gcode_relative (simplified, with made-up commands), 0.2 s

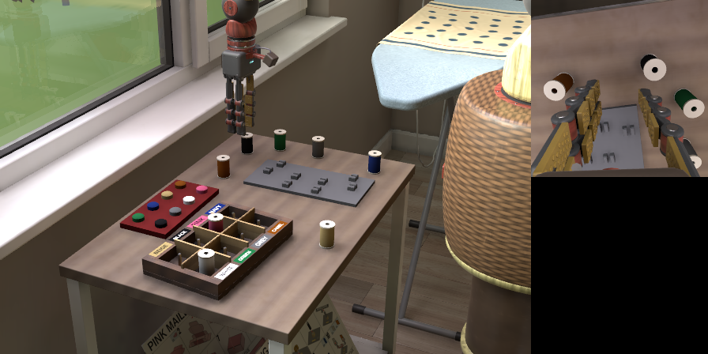R 697 -54 843, -1 1 -100, -10 -99 -1, 44. Camera -85 1468 1541, 39 -81 -44, -90 -43 -1

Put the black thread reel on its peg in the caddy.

G91 G1 X10.1 Y-31.0 Z-8.8
